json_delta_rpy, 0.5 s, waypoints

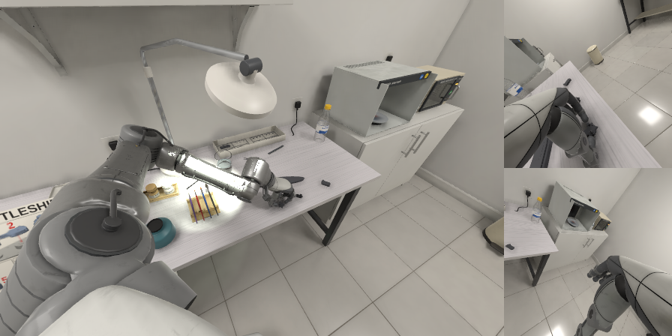R 603 -302 356, 0 0 -100, 100 0 0, 104, tips 9 -10 133, 25 112 135, 7 113 135, -11 113 131. L 586 223 9, 0 0 -100, -83 56 0, 17, tips 16 -28 122, 18 -74 124, 7 -47 80, -11 -43 71. Base. Head 34 41. Camera 125 48 627, 62 43 -66, 57 -82 0

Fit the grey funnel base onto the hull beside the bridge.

{"right": {"position": {"x": -0.1, "y": -0.2, "z": 0.0}}, "left": {"position": {"x": 0.4, "y": 0.0, "z": -2.9}, "rotation": {"roll": 0.0, "pitch": -0.1, "yaw": 0.0}, "grip": 0.11, "thumb": {"thumb_x": 1.0, "thumb_y": -5.0, "thumb_z": 0.0}, "index": {"index_x": 1.0, "index_y": 6.0, "index_z": -1.0}, "middle": {"middle_x": 0.0, "middle_y": 0.0, "middle_z": 0.1}, "ring": {"ring_x": 0.0, "ring_y": 0.1, "ring_z": -0.2}}, "base": {"forward": -0.2, "left": 0.1, "turn_left": 0.0}}
